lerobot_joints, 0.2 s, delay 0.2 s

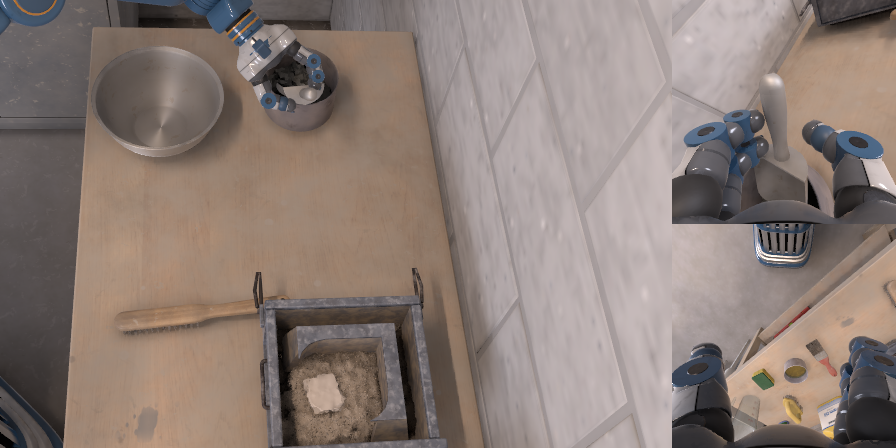R joints -25 35 8 94 -24 64 -45, 447 25 1197, 0 0 -100, 0 100 0, 115, tips 0 -72 116, 15 70 117, -15 70 117. L joints 91 65 33 39 37 56 -47, 323 795 1024, 88 6 -47, -18 -88 -45, 33, tips 0 29 116, 15 -27 117, -16 -27 117. Torso joints 316. Camera 851 60 2134, -25 45 -86, 76 64 12
{"right_j1.pos": -25.1, "right_j2.pos": 35.4, "right_j3.pos": 7.5, "right_j4.pos": 93.7, "right_j5.pos": -23.8, "right_j6.pos": 64.2, "right_j7.pos": -45.4, "right_grip.pos": 100, "right_thumb_x.pos": 0.0, "right_thumb_y.pos": -71.6, "right_thumb_z.pos": 115.8, "right_index_x.pos": 15.3, "right_index_y.pos": 70.4, "right_index_z.pos": 117.4, "right_middle_x.pos": -15.3, "right_middle_y.pos": 70.4, "right_middle_z.pos": 117.4, "left_j1.pos": 90.7, "left_j2.pos": 65.3, "left_j3.pos": 32.6, "left_j4.pos": 39.4, "left_j5.pos": 36.5, "left_j6.pos": 55.8, "left_j7.pos": -47.1, "left_grip.pos": 29, "left_thumb_x.pos": 0.0, "left_thumb_y.pos": 28.9, "left_thumb_z.pos": 115.6, "left_index_x.pos": 15.3, "left_index_y.pos": -27.1, "left_index_z.pos": 117.1, "left_middle_x.pos": -15.5, "left_middle_y.pos": -26.8, "left_middle_z.pos": 117.0, "t1.pos": 316.5}

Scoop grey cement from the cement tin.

{"right_j1.pos": -25.1, "right_j2.pos": 35.4, "right_j3.pos": 7.5, "right_j4.pos": 93.6, "right_j5.pos": -23.8, "right_j6.pos": 64.2, "right_j7.pos": -45.4, "right_grip.pos": 100, "right_thumb_x.pos": 0.0, "right_thumb_y.pos": -71.6, "right_thumb_z.pos": 115.8, "right_index_x.pos": 15.3, "right_index_y.pos": 70.4, "right_index_z.pos": 117.4, "right_middle_x.pos": -15.3, "right_middle_y.pos": 70.4, "right_middle_z.pos": 117.4, "left_j1.pos": 90.6, "left_j2.pos": 64.8, "left_j3.pos": 32.4, "left_j4.pos": 40.2, "left_j5.pos": 36.9, "left_j6.pos": 54.2, "left_j7.pos": -46.0, "left_grip.pos": 25, "left_thumb_x.pos": 0.0, "left_thumb_y.pos": 24.9, "left_thumb_z.pos": 115.6, "left_index_x.pos": 15.3, "left_index_y.pos": -23.1, "left_index_z.pos": 117.1, "left_middle_x.pos": -15.5, "left_middle_y.pos": -22.8, "left_middle_z.pos": 117.0, "t1.pos": 316.4}
